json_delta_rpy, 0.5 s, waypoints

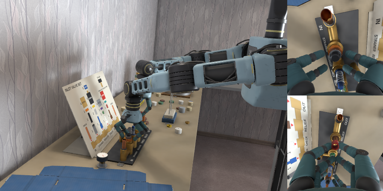R 551 -151 929, 2 0 -100, -98 -18 -1, 14, tips 19 -15 131, 19 15 131, -19 8 128, -19 -6 128. L 550 22 867, 0 1 -100, 98 -19 0, 41, tips 19 29 113, 19 -29 114, -19 -25 111, -19 25 111. Base. Camera 281 1087 1348, 20 -95 -25, -97 -22 7

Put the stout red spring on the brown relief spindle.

{"right": {"position": {"x": -0.2, "y": 0.2, "z": 0.1}, "grip": 0.00, "thumb": {"thumb_x": 0.0, "thumb_y": 2.5, "thumb_z": -0.7}, "index": {"index_x": 0.0, "index_y": -4.4, "index_z": -1.5}, "middle": {"middle_x": 0.0, "middle_y": 4.8, "middle_z": 2.0}, "ring": {"ring_x": 0.0, "ring_y": -4.8, "ring_z": 2.0}}, "left": {"position": {"x": -28.2, "y": 19.5, "z": 56.9}, "rotation": {"roll": -0.2, "pitch": 0.3, "yaw": -38.3}, "grip": 0.34, "thumb": {"thumb_x": 0.0, "thumb_y": -1.7, "thumb_z": -1.4}, "index": {"index_x": 0.0, "index_y": 1.9, "index_z": -1.7}, "middle": {"middle_x": 0.0, "middle_y": -1.7, "middle_z": 0.2}, "ring": {"ring_x": 0.0, "ring_y": 1.7, "ring_z": 0.2}}}
